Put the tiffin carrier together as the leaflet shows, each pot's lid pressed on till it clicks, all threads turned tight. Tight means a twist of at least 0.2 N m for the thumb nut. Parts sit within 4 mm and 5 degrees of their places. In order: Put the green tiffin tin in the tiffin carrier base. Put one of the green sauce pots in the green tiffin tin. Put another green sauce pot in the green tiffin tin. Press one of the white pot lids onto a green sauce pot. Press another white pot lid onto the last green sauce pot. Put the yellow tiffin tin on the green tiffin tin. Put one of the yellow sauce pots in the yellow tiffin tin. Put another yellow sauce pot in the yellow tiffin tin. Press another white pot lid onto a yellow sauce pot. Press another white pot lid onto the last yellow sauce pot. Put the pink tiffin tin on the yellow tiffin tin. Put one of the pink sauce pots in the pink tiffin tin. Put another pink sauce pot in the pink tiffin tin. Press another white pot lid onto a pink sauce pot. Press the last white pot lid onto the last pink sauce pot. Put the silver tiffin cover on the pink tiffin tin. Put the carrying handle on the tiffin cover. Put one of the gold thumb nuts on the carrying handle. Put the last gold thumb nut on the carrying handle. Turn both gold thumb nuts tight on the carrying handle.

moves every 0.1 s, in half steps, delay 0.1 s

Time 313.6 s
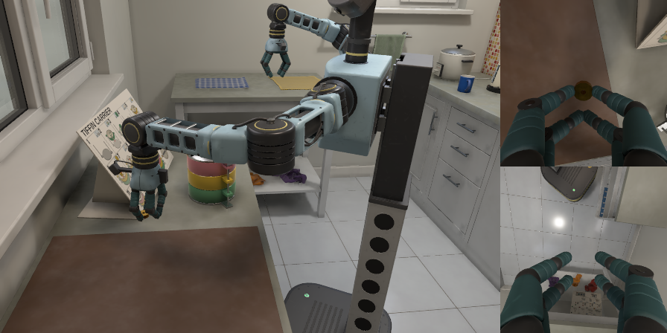C526 R525585634500600500403500474029t519477631i519523631m481524632r481477631e596553652 L443628453499600500522500598019t518517630i519482631m481494627r481505627e512571418

L560426599500544497500t500484494m500511494
L560426599502546499500t500485494i500525488r500489494
L560426599502548499500t500485495i499525489
Re500502500 L561426598502548499500e470488520
L561428598502548499500e462486527
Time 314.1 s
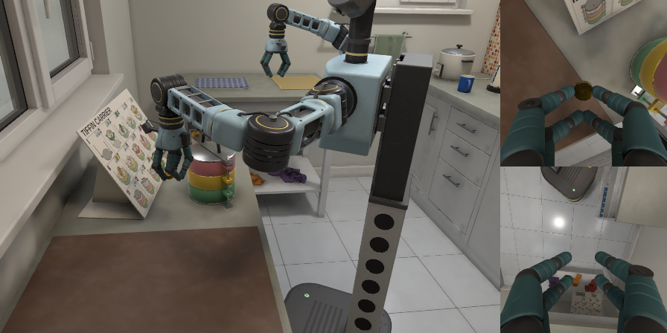C526 R525585634500600500403500474029t519477631i519523631m481524632r481477631e596554652 L456612474499600500553500585019t518517630i519482631m481494627r481505627e509570420

L562428599499548498500i499524490m500510495r500490495e456482535
L562432602500548497500t500486495i499523490m500509496r500491495
L563440603500548497500i499522491m500508496r500492496
L566456609502548499500t500487495i499521491
L568472612502548499500i499521491m500507496r500493496
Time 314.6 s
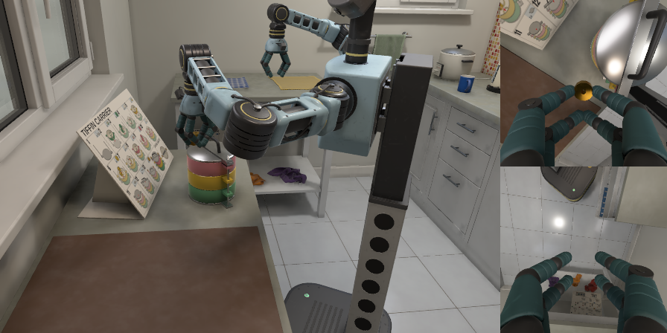C526 R525585634500600500403500474029t519477631i519523631m481524632r481477631e595554652 L469599496499600500579501561019t518517630i519482631m481494627r481505627e499566429

L571486615502548499500t500488496i499520492m500507497r500493497
L572494617502548499500i499520492
L572498617502546499500e444484592
L574500616502544499500e449480601
L571502613502538499500i499519492m500506497r500494497
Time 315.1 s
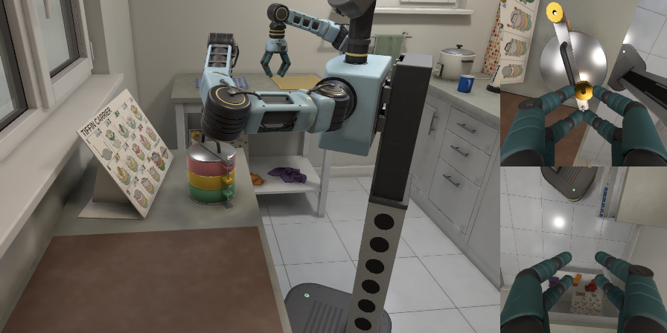C526 R525585634500600500403500474029t519477631i519523631m481524632r481477631e596554652 L485597523499600500596501528020t518518631i519482631m481494627r481506627e486563447

L568504605502532499500t500489496i499519492
L556506589502520499500i499519492
L544506568502512499500i499519492m500505497
L526504541i499519492
L514502517i498519492
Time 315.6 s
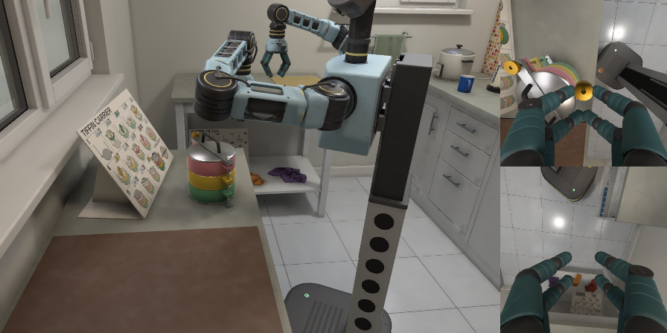C526 R525585634500600500403500474029t519477631i519523631m481524632r481477631e596554652 L494598538500600499599500516020t518518631i519482631m481493627r481506627e481561465

Li498519492m500506497
Lt501488496i498520492
Li498520492m500507497r500493497
Lt500488496i498520492
Li498520492
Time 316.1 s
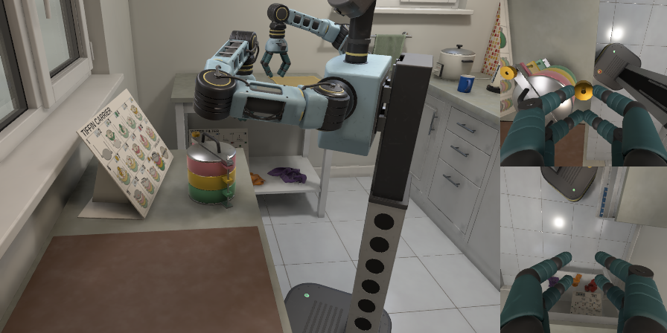C526 R525585634500600500403500474029t519477631i519523631m481524632r481477631e596554652 L495598539500600500599500516020t519518631i519482631m481493627r481505627e481561466

Li498520492r500494497
L502500496i498519492m500506497
Li498519492
Lt500489496i498519492
Li498519492
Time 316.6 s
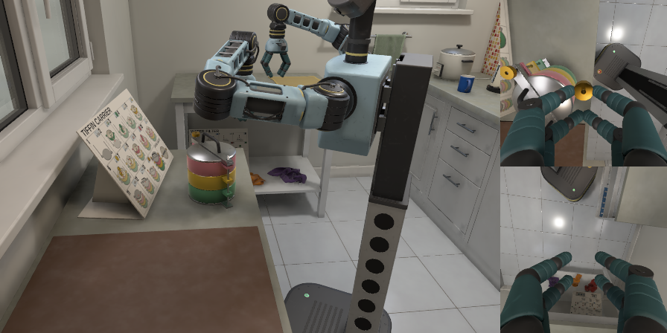C526 R525585634500600500403500474029t519477631i519523631m481524632r481477631e596554652 L495598538500600500599500516020t519518631i519482631m481493627r481506627e481561465

Li498519492
Li498519492
Li498519492 B500500504
Li498519492 B499498514
Li498519492 B498496530
Li498519492 B498495545
Li498519492 B498494558
Li498519492 B497492567
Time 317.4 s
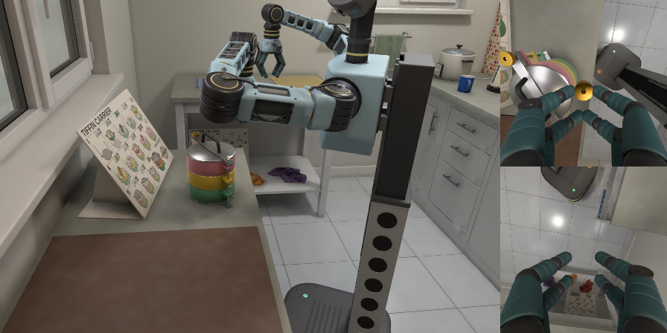C526 R516585629500600500406500465029t519477631i519523631m481524632r481477631e582554653 L495598531500600500597500525020t519518631i519482631m481493627r481506627e490561455

Li498519492 B497491573
Li498519492 B497492575
Li498519492 B497492572
Li498519492 B497493566
R503498497 Li498519492 B497494556
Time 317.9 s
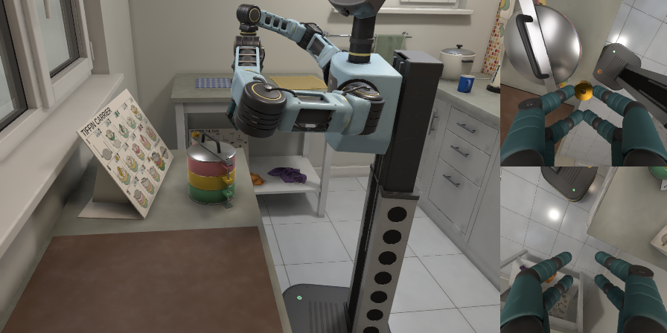C526 R494585611500600500418500442029t519477631i519523631m481524632r481477631e552554651 L499598510500600500587500549020t519518631i519482631m481493627r481506627e514561436

Li498519492 B498495543
Li498519492 B499496528
Li498519492 B500498513
Li498519492
Li498519492
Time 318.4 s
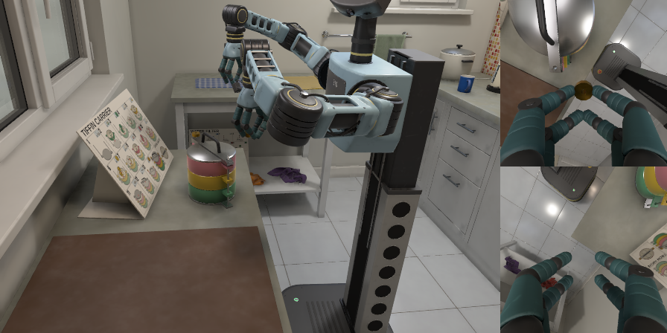C526 R486585601500600500426500433029t519477631i519523631m481524632r481477631e541554649 L503598502500600500581500559020t519518631i519482631m481493627r481506627e523561430

Li498519492
Li497519492
Li497519492
Li497519492
Li497519492
Li497519492
Li497519492
Li497519492
Li497519492
Li497519492
R498502488500498500500 L501508502500502500500i497519492
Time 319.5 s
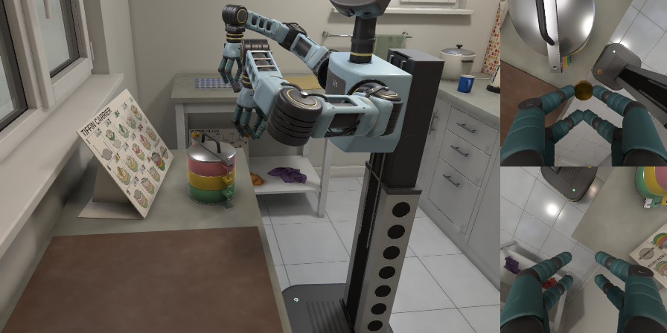C526 R486585601500600500425500433029t519477631i519523631m481524632r481477631e542554649 L503598502500600500581500559020t519518631i519482631m481493627r481506627e523561430

R487506469500496500500 L497522505500506500500i497519492
R474514444500484500500 L494540508i497519492
R460520419500470500500 L494552505500504500500i497519492
R452526402500454500500 L498548501i497519492
R447528390500444503500 L503530497i497519492
